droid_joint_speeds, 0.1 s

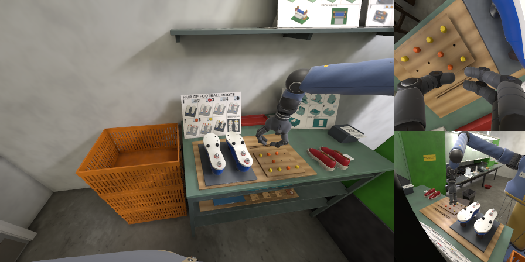R joints 114 31 -119 104 -68 16 79, 767 -151 113, -1 2 -100, 14 99 2, 16, tips 0 -20 159, 15 19 160, -15 18 160. Torso joints 663. Base. Camera 136 26 639, 72 29 -64, 37 -93 -1

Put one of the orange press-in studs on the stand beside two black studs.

[-0.16, 0.02, -0.12, -0.09, 0.11, -0.16, -0.12, 0.89, 0.000, 0.000, 0.000, 0.000, 0.000, 0.000, 0.000, 0.000, 0.000, 0.000, 0.000, 0.000, 0.00]
